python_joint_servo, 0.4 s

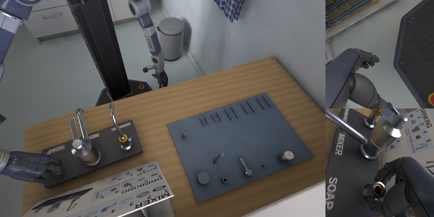R joints 72 56 -63 65 82 -84 -70, 480 -427 885, -1 0 -100, 61 79 -1, 36, tips 15 21 124, 24 72 125, 6 72 125, -10 40 65, -22 39 59. L joints -12 -19 14 37 23 -12 -24, 82 239 436, -49 0 -87, -87 0 49, 96, tips 15 12 123, 21 -106 124, 4 -106 125, -13 -107 122, -28 -104 102. Torso joints 605. Base. Camera 803 -199 1505, -42 28 -86, 57 82 0
right.servo_j([1.264, 0.971, -1.097, 1.141, 1.431, -1.461, -1.229])
right.gripper.move(0.036)
right.move_thumb(0.015, 0.021, 0.124)
right.move_index(0.024, 0.072, 0.125)
right.move_middle(0.006, 0.072, 0.125)
right.move_ring(-0.010, 0.040, 0.065)
right.move_little(-0.022, 0.039, 0.059)
left.servo_j([-0.205, -0.327, 0.252, 0.651, 0.409, -0.213, -0.424])
left.gripper.move(0.096)
left.move_thumb(0.015, 0.012, 0.123)
left.move_index(0.021, -0.106, 0.124)
left.move_middle(0.004, -0.106, 0.125)
left.move_ring(-0.013, -0.107, 0.122)
left.move_little(-0.028, -0.104, 0.102)
torso.move(0.605)
base.move(0.000, 0.000, 0.000)

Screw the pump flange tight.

right.servo_j([0.938, 1.186, -1.140, 0.636, 1.564, -1.828, -2.057])
right.move_thumb(0.016, 0.022, 0.124)
right.move_middle(0.006, 0.073, 0.125)
right.move_little(-0.021, 0.039, 0.060)
left.servo_j([-0.202, -0.330, 0.251, 0.656, 0.406, -0.215, -0.423])
